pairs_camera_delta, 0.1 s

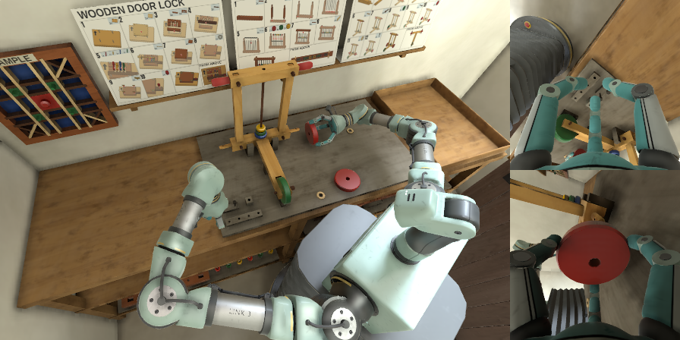R 272 -174 1194, -93 36 1, 27 67 69, 104, tips 0 -61 147, 52 29 146, -52 29 147. L -129 156 847, -2 56 83, -100 -4 0, 28, tips 0 22 146, 19 -11 146, -19 -11 146. Base. Camera 1780, 2 -56 -83

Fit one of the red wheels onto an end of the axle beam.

R: position x=-13 y=+15 z=-6 rotation rx=+2.2 ry=-7.5 rz=+2.4 grip=-15 thumb thumb_x=+0 thumb_y=+17 thumb_z=+0 index index_x=-24 index_y=-14 index_z=-2 middle middle_x=+22 middle_y=-14 middle_z=-2 | L: position x=+0 y=+0 z=+0 grip=-1 thumb thumb_x=+0 thumb_y=+0 thumb_z=+0 index index_x=+0 index_y=+0 index_z=+0 middle middle_x=+0 middle_y=+0 middle_z=+0 | base forward=+0 left=+0 turn_left=+0.0
